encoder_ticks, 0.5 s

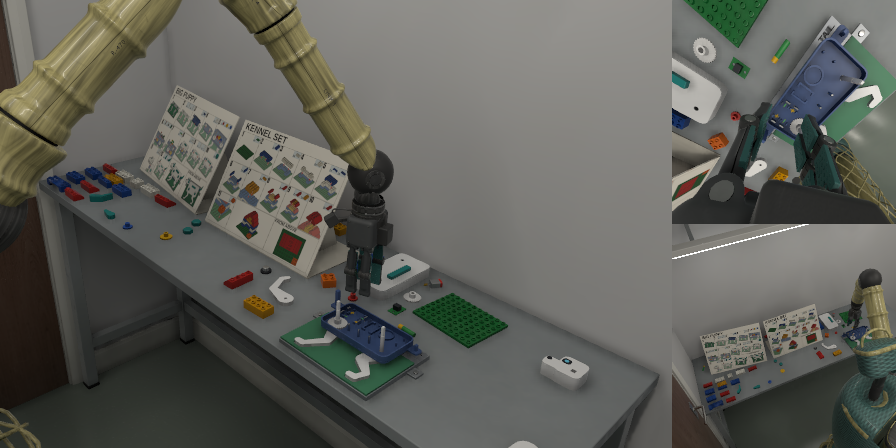R joints 140 19 -36 106 18 -33 36, 584 -638 119, -1 0 -100, -100 0 1, 43. Torso joints 632. Base. Camera -466 -1082 781, 81 40 -43, 45 -89 3
3642,2259,1644,3252,2251,1669,2461,43,632,0,0,2048

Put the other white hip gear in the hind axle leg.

3571,2343,1755,3068,2088,1602,2199,65,632,0,0,2048
